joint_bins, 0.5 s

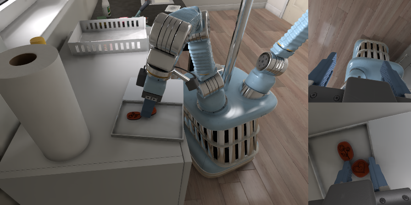R joints 4 2 -34 63 -30 99 77, 290 -602 880, -13 -22 -97, -85 52 -1, 37. L joints -21 8 2 74 -19 105 19, 424 202 899, 0 0 -100, 0 -100 0, 94. Torso joints 242. Camera 681 -739 1275, -68 28 -68, 39 92 -2

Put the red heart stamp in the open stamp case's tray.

127 128 129 129 127 128 129 75 128 128 128 128 128 128 128 255 128
